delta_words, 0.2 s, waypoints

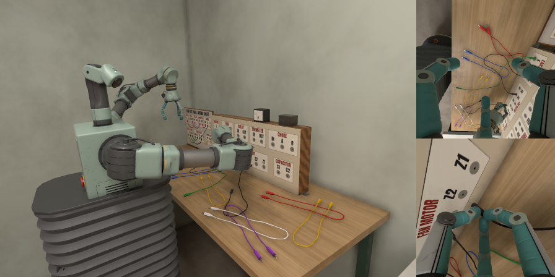R 168 430 1111, 51 80 31, -69 60 -42, 6, tips 0 -18 147, 8 0 142, -7 0 142. L -201 180 1315, 2 100 7, 29 -7 95, 95, tips 0 56 146, 48 -27 146, -48 -28 147. Base. Camera 1330, -1 24 97, 100 6 0

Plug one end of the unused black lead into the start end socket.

R right 13 away 8 tipnear 1 cw 1 tipleft 2 close 3t500502499i488497493m512497493 L right 0 open 1t500500500i501500500m500500499 B500500500
